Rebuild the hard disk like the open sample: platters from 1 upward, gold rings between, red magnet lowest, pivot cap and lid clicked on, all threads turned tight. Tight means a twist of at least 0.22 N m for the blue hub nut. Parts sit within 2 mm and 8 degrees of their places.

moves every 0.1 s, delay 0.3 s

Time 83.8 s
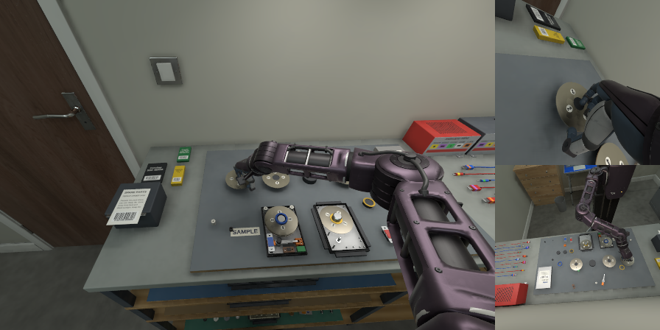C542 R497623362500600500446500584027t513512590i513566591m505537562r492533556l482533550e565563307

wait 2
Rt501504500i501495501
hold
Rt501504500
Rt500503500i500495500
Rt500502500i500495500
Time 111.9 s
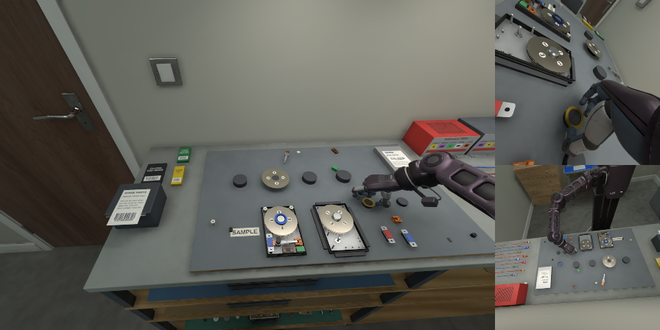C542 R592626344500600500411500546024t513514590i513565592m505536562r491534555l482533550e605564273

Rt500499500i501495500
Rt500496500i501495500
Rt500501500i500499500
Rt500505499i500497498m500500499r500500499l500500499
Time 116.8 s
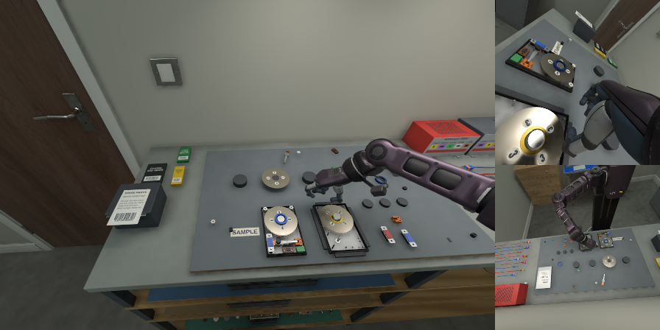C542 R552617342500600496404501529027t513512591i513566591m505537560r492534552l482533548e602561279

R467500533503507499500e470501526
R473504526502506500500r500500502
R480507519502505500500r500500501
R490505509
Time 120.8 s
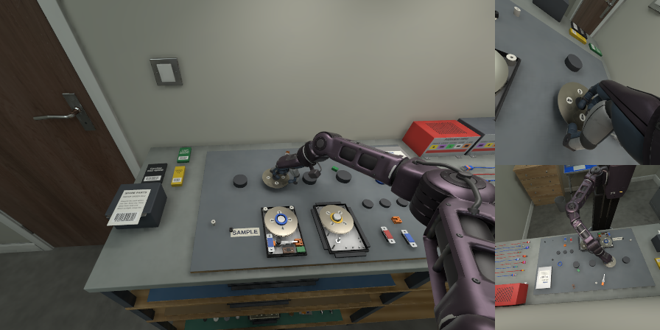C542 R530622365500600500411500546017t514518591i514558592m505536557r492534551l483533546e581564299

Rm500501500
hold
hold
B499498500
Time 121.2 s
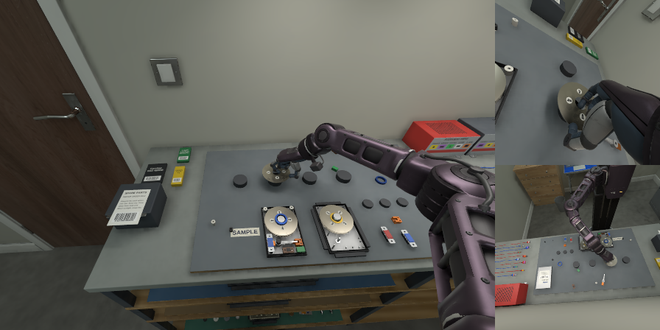C542 R530617365500600500411500546017t513518591i514559592m505537555r492534549l482534545e582562299

B496490500
B492480500
B488470500
B485461500
B482454500
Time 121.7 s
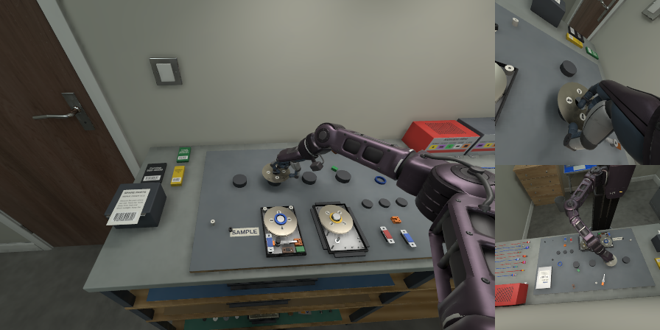C542 R531617365500600500411500546017t513518591i514559592m505537555r492535550l482534545e585562298

B479448500
B478445500
B477443500
B477443501
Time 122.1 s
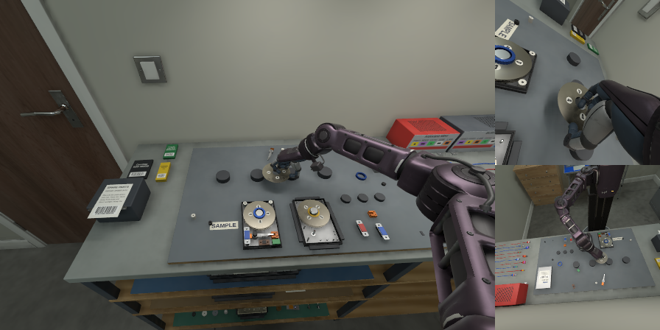C542 R530617365500600500411500546017t513518591i514559592m505537555r492535550l482534545e586562297

B479445501
B480449500
B483457500
B485464500
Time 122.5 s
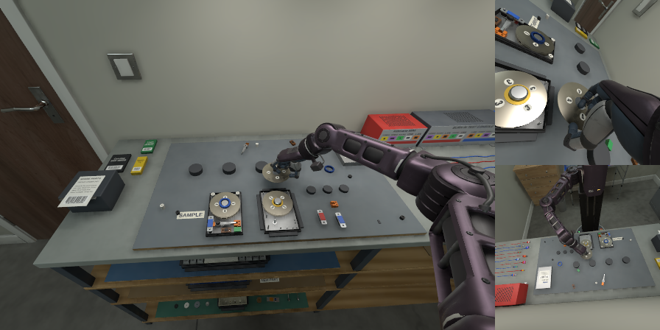C542 R530617365500600500411500546017t513518591i514559592m505537555r492535550l482534545e585562298

B489473500
B493482500
B497492500
hold
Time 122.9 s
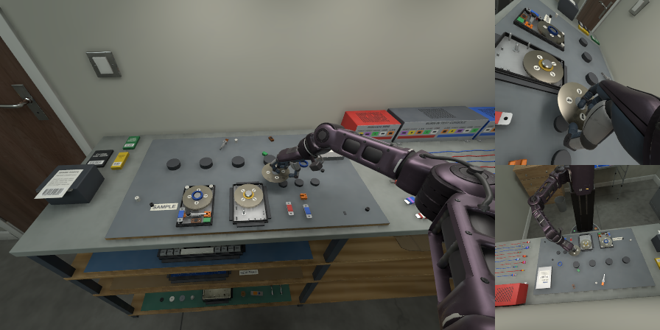C542 R529617365500600500411500546017t513518591i514559592m505537555r492535550l482534545e582562299

hold
hold
hold
R491500493
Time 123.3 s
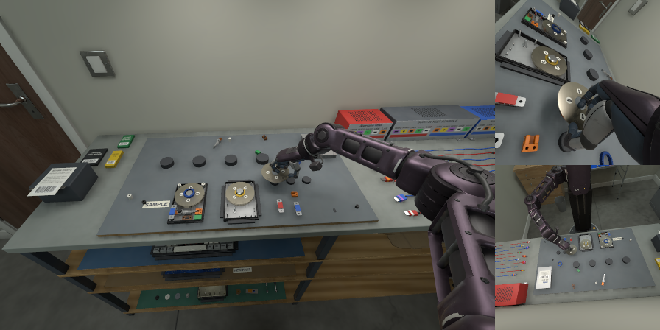C542 R529617365500600500411500546017t513518591i514559592m505537555r492535550l482534545e581562299

R478500488
R466501483
R458502478
R455502475e490493507
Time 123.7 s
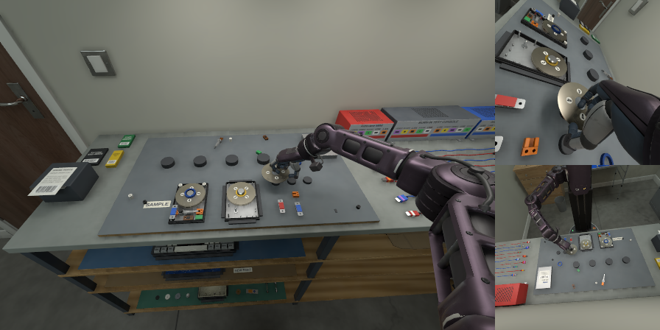C542 R527617364500600500411500546017t513518591i514559592m505537555r492535550l482534545e582561299

R457503476i501494498
R467507482t499504499
R478511488t499503499m500500499r499501499
R490509494t499502499i500495498
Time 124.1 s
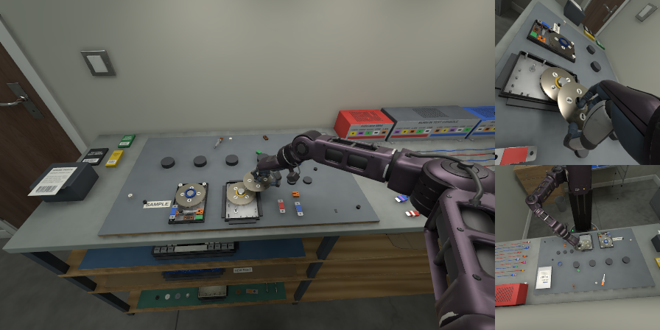C542 R510618355500600500411500546017t513518591i514559592m505537555r492535550l482534545e577559302

R497503497m500500501
Rt500502499r500500501
Ri501495498l500500501
hold
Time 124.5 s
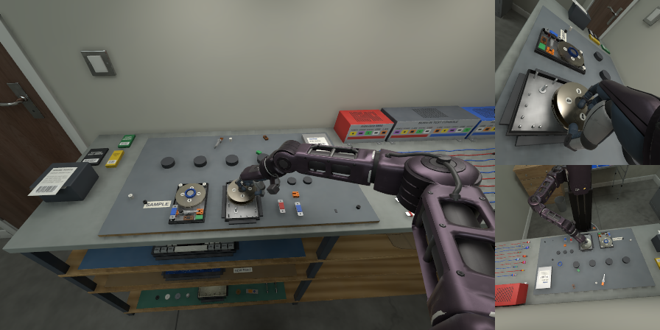C542 R502622351500600500411500546017t513518591i514559592m505537555r491535549l482534545e575561303

hold
R498500499498500501500
R497500500495500503500
R497501500494500504500
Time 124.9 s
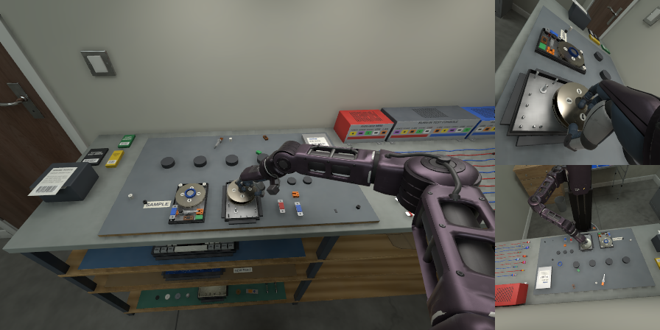C542 R502622351500600500411500546018t513518591i514559592m505537556r492535550l482534545e575561303

hold
R499501499
hold
R499501499
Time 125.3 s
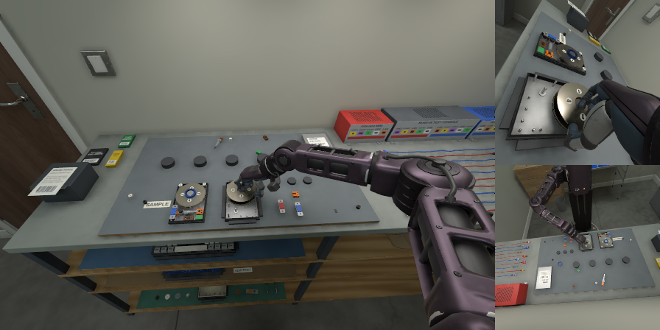C542 R501622351496600493411499546018t513518591i514559592m505537556r492535550l482534545e574563304

R499502499
R499503499
R499503499
R499499499
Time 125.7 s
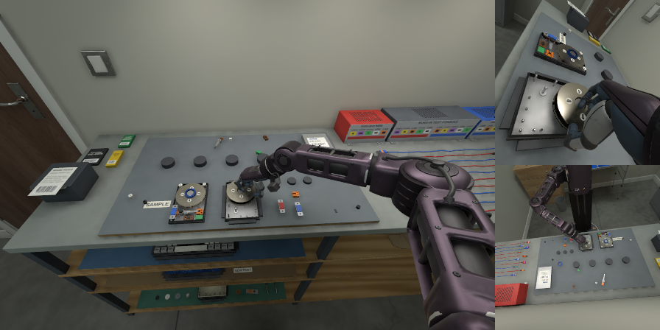C542 R501623351495600494411499546018t513518591i514559592m505537556r492535550l482534545e574563304

Rt500504498
Rm500500499r500500499l500500499
hold
hold
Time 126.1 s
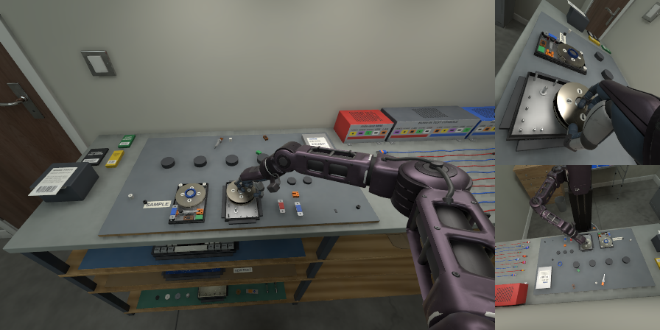C542 R501623351495600494411499546018t513518591i514559591m505537556r492535550l482534545e574563304

hold
Rt500502499i500496499
Rt500501500i500499500
Rt500499500i500501500
Rt500496500i500504500
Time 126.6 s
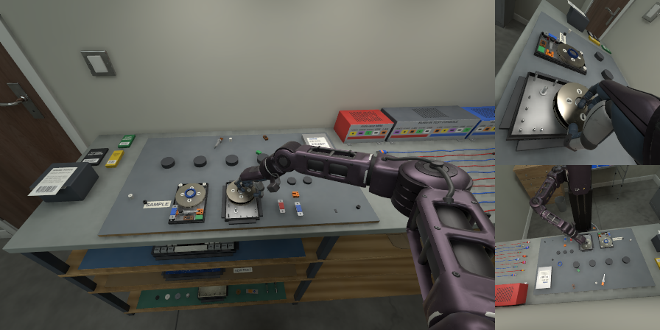C542 R501623351496600494411499546018t513518591i514559591m505537555r492535549l482534544e574563304

Rt499494500i499505500
Rt499496500
Ri500503500
Ri500503500
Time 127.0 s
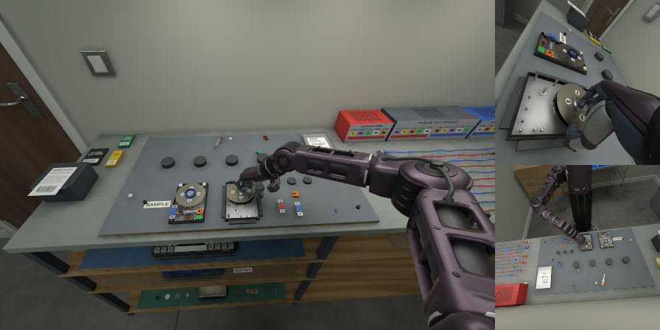C542 R501623351495600494411499546021t513516591i514560591m505537555r492535549l482534544e574563304

hold
R499497499
R499493499
R499491499t501500500m500500502r500500502l500500501
R499492499m500499504r500499504l500500502
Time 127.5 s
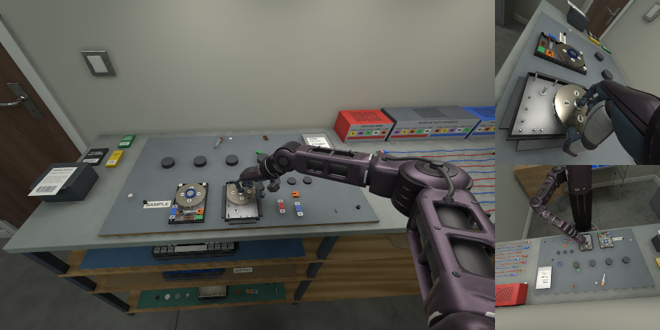C542 R501623351495600494411499546026t512513591i514565591m505537555r492535549l482534544e574563304

R499495499t501501499i500499500m500500505l500500503
Rm500500505r500499504
Rm500500503r500500502
Rr500500502l500500501
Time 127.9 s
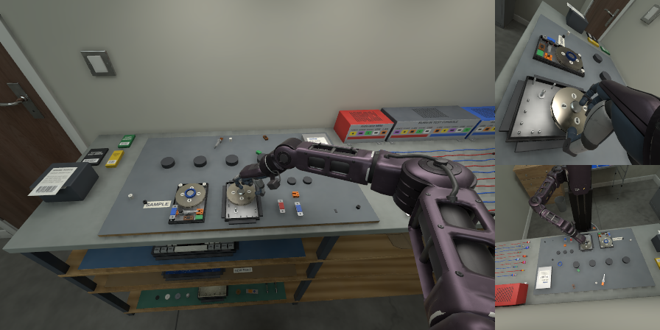C542 R501620351495600494411499546026t512513591i514565591m505537557r492535551l481534545e574562304

R501498500500501499500t500499500i499502500m500500501l501499502
R505494505500504499500l501499502
R512491511501508499500l501499502
R521493519501514499500
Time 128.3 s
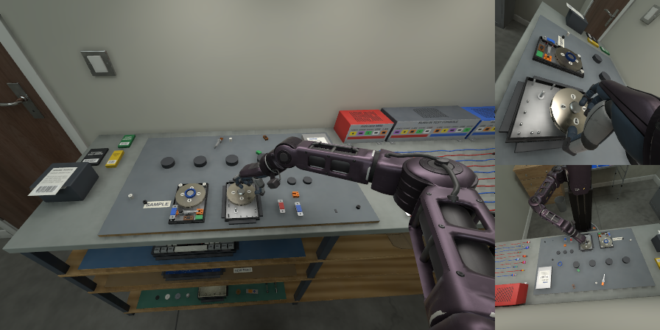C542 R501620351496600494411499546024t513514590i514565591m505537562r492534555l481534548e574561304

R529497527501520499500
R534499532501523499500
R537500534501525498500e503493499
R537500534501525498500
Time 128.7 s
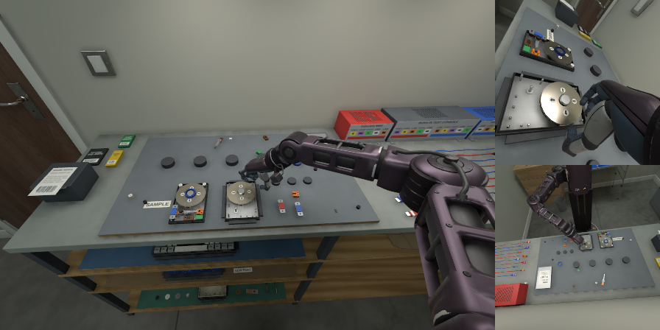C542 R508617357496600495420500560026t513513590i513567591m505537562r492534555l482533550e577559302

R538499535501526498500
R538499535501526497500
R536499535502525497500
R536500534502524498500
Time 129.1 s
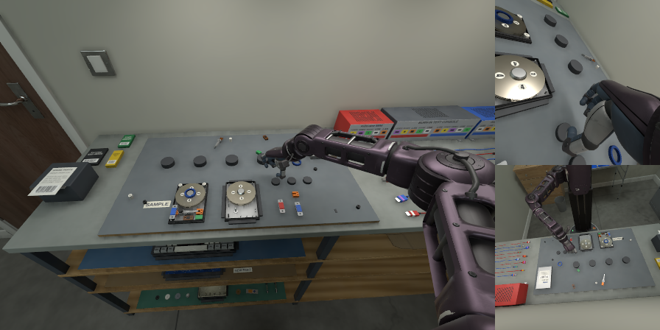C542 R522617370497600497443501582026t513513590i513567591m505537562r492534555l482533550e578557302

R533503531501522498500
R524511523501517498500
R514516513501511498500
R506511505501505499500
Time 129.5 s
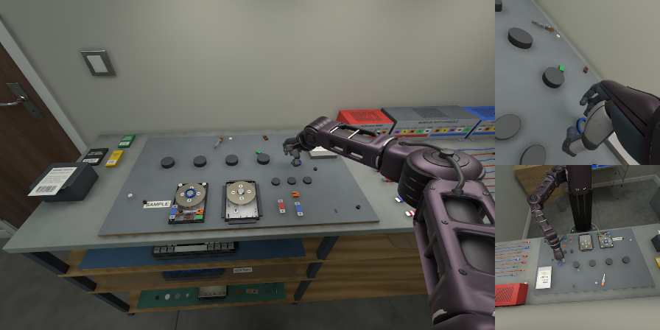C542 R541617388499600499481501598026t513513590i513567591m505537562r492534555l482533550e571559305

hold
hold
R498499499
hold
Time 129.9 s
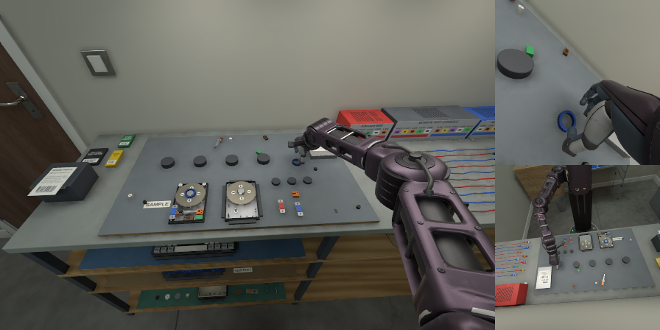C542 R547622393500600500495500600026t513513590i513567591m505537562r492534555l482533550e567562307

R499500499
R499504499
R499508499
R499509499
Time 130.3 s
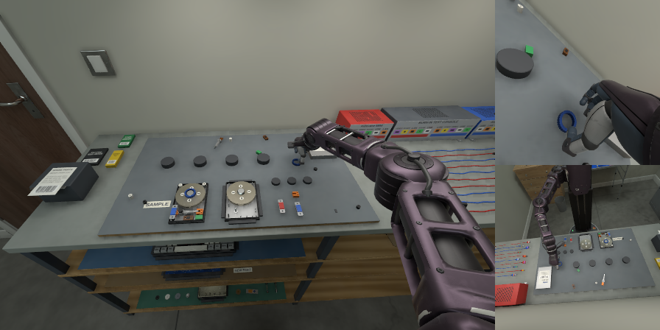C542 R547622393500600500495500600026t513513590i513567591m505537562r492534555l482533550e567562307

R500508498
R500505498
R499503499
hold
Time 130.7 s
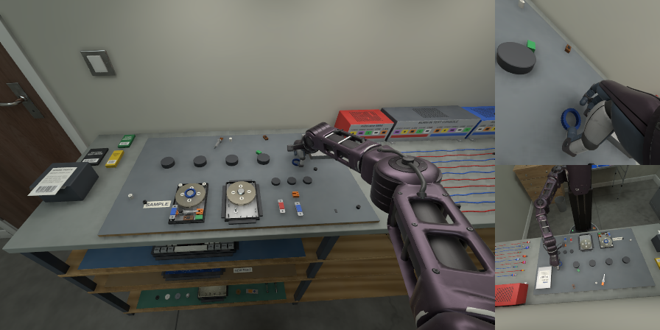C542 R547626393500600500495500600026t513513590i513567591m505537562r492534555l482533550e566564307

R499500499
hold
hold
hold
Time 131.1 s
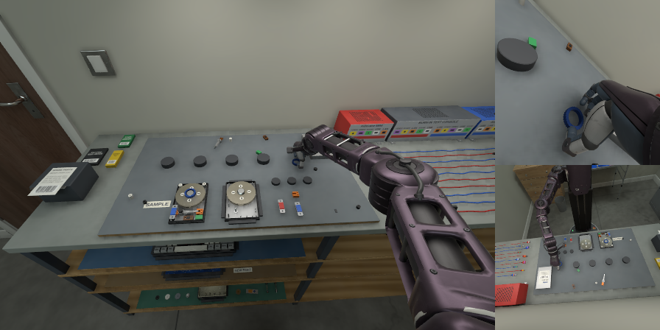C542 R547627393500600500495500600026t513513590i513567591m505537562r492534555l482533550e565565307

hold
hold
R499498498
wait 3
Rt501504500i501495500
hold
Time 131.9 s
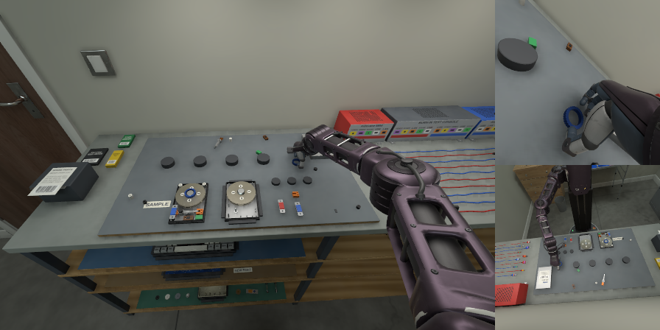C542 R547627393500600500495500600026t513513590i513567591m505537562r492534555l482533550e566565307

Ri501495500
Rt500502500i500495500
Ri500495500
Rt500501500i500495500
Rt500501500i500499500
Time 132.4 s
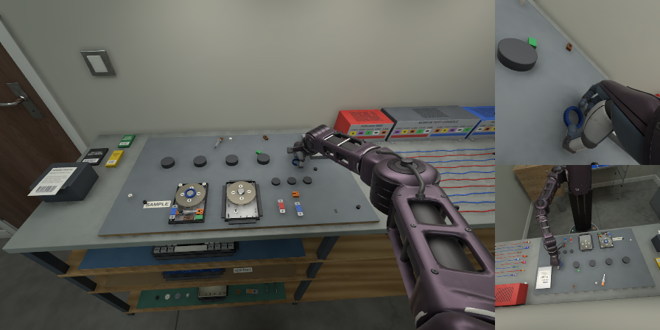C542 R547627393500600500495500600020t514516590i514562591m505537562r492534555l482533550e566565307

Ri500498499
Rt500504499i501496499m500500498r500500498l500500498
Rm500500497
Rt500505498i501493498r500500497
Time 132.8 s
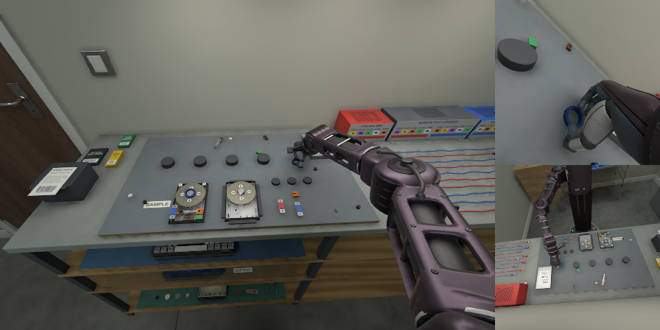C542 R547627393500600500495500600018t514517591i514558592m505537562r492534555l482533550e566565307

Rt500506498m500500497l501500498
R499497499i501492497m500500497r500500498
R498488498500498500500t500507498i501491497r500500498l501500498e504490500
R494480496500494500500
R485478489500485500500m500500497r500500498l500500498
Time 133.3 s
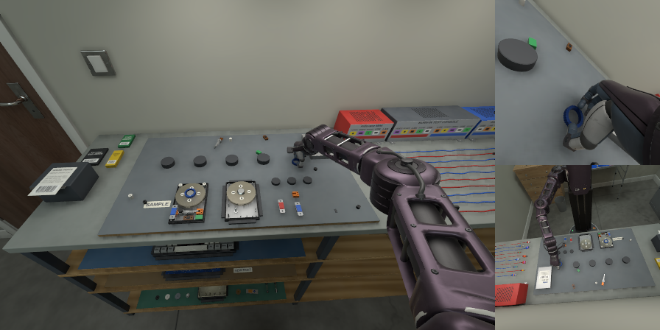C542 R547627393500600500495500600018t514518591i514559592m505537559r492534553l482533548e566565307

R477482482500475500500
R473489479500469500500
R470496478500467500500m500501498r500501498l500501498
R469499477500466500500
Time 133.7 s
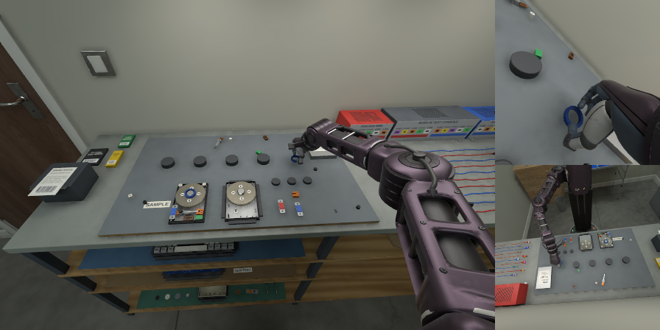C542 R544621391500600500484500599018t514518591i514559592m505537556r492534551l483533546e569561306

R469499477500466500500
R469500477500466500500e494507501
R469500477500466501500r500501499l500501499e489505505
R470499477500466501500e486508505
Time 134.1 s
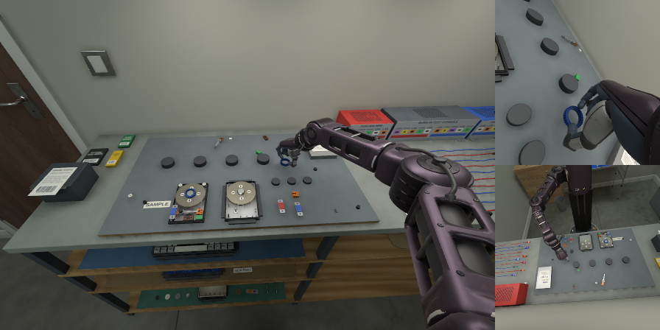C542 R530618381501600500436500576018t514518591i514558592m505538553r492534548l482534543e573563304

R470499477500466500500e481506508
R470500478500466499500e476506508
R470500478500466500500e474505507
R470499477500466500500e471503508
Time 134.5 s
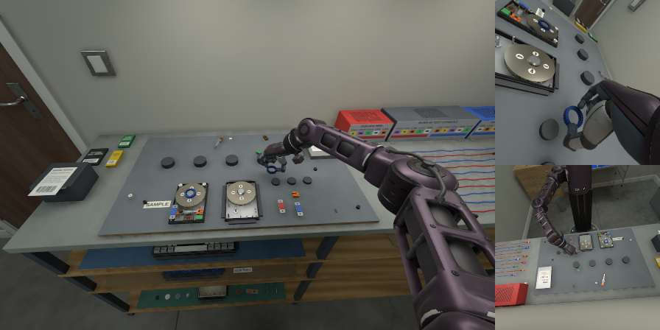C542 R519618372500600500409500541018t514518591i514558592m505538553r492535547l482535543e569565306

R470499478500467500500e467498509
R471499479500468500500e465494508
R475500481500472499500e467492506
R480505485500478499500e470495503
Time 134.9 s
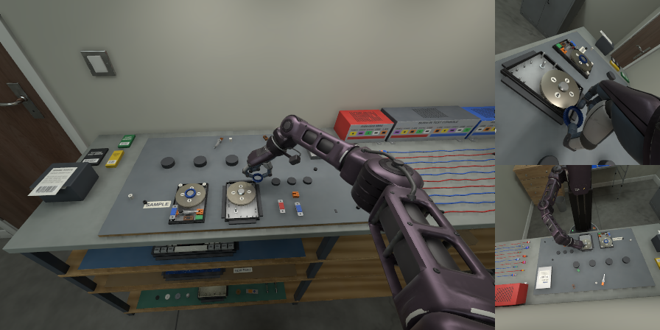C542 R504618362500600500401500485018t514518591i514558592m505538553r492535547l482535542e555567310

R487508490500486500500e477497503
R493506494500493500500
R498501498500498500500
hold
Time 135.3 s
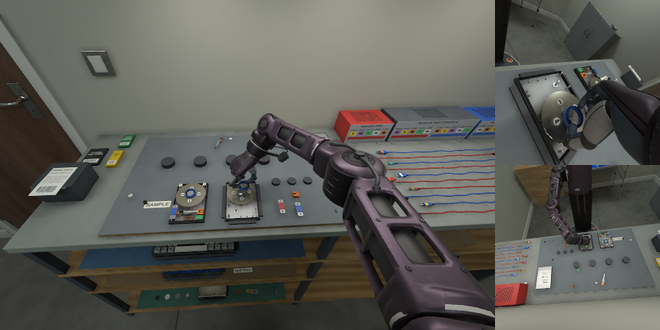C542 R495620355500600500414500449018t514518591i514558592m505538553r492535547l482535542e543564312

hold
hold
R499500498
R499500497500500499500
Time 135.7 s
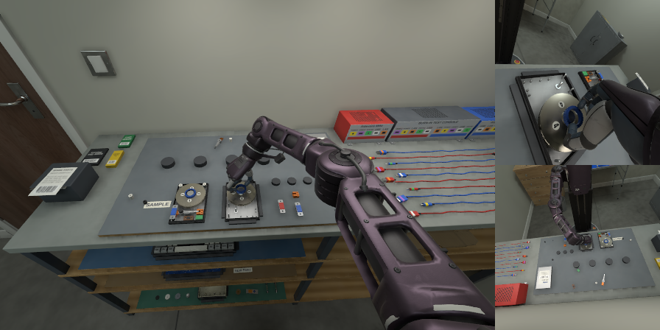C542 R494621354500600500416500446018t514518591i514558592m505538553r492535547l482535542e542564312

R500500497
hold
R500500499
R499501499
R499502499
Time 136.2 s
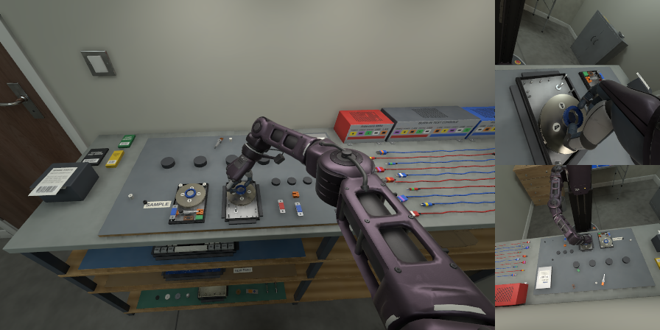C542 R494621354500600500416500446018t514518591i514558592m505538553r492535547l482535542e542564312

R499503499
R499503499
R499503499
hold
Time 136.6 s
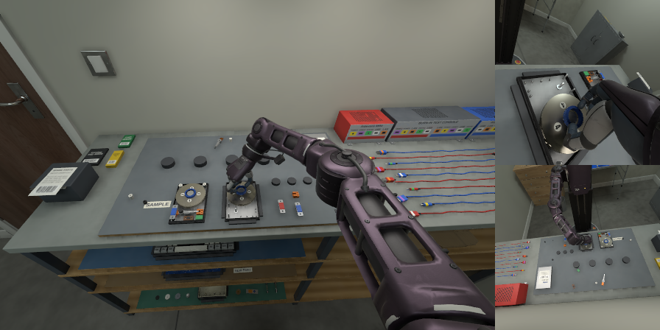C542 R494621354500600500416500446018t514518591i514558592m505538553r492535547l482535542e542565312

hold
R499500499
hold
hold
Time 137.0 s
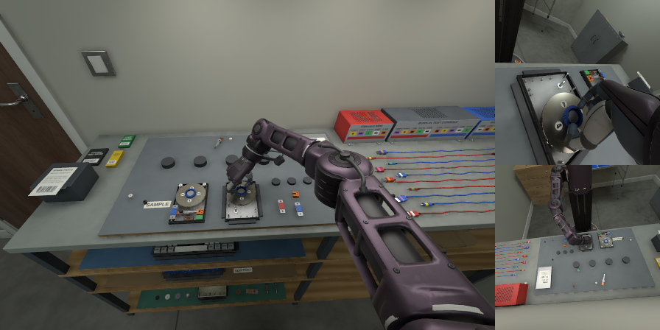C542 R494622354500600500416500446018t513518591i514558592m505538553r492535547l482535542e542565312

hold
Rt501508497r499501500
Rt502512495i502487495
R499501499500502500500t502513495
R499501499500519500500t502514494i502486494
R500501499501538500500
R500501499501549500500e555487491
R500501498500552500500
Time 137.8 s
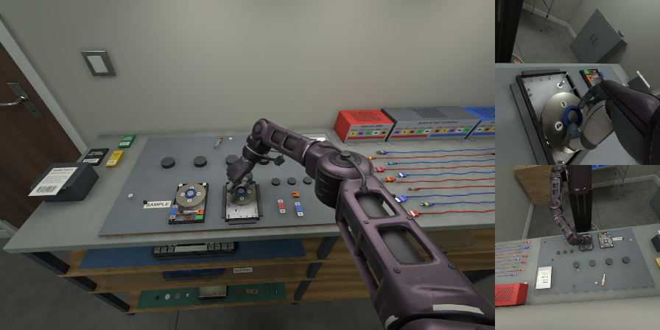C542 R494622354501600500410501456018t513518591i514558592m505538553r491536547l482535542e546565312

R500501498500545501500e524472496
R499501497500534501500
R499501497500529501500
R498501497500527501500
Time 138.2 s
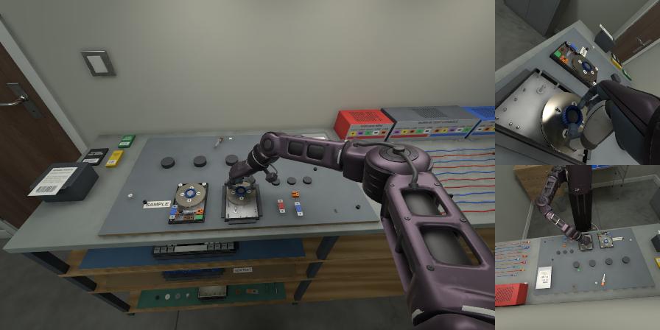C542 R494622354501600501403501524018t513518591i514558592m505538553r491536547l482535542e563556309

R498501497499525500500
R498501496499523500500e488482501
R498501496499522500500e505508500
R498501496500522500500
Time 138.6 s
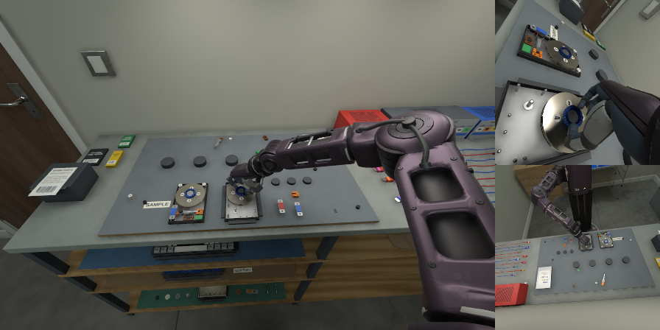C542 R495622354500600501418500557018t512518591i514558592m505538553r491536547l482535542e561545309

R498501496500525500500t504513495i502487495
R498501496500536500500
R497501496500547500500e481513506
R497501496500552500500e471508507
